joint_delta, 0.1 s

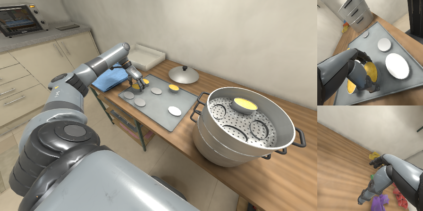R joints 80 138 -63 116 -77 71 -152, 400 -442 309, 1 0 -100, 90 -43 1, 96, tips 17 -13 122, 29 106 123, 6 107 125, -18 107 121. L joints 41 71 -31 66 114 -93 -89, 548 455 34, 0 -1 -100, -1 100 -1, 70, tips 17 -3 124, 27 -89 125, 6 -89 124, -13 -40 62. Torso joints 571. Base. Camera 118 38 503, 57 32 -76, 49 -87 0

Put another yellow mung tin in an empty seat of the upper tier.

R500500500500500500500500t500500500 L500501500501500500501485t501486500i499507500m500507499r500500498 B500500500
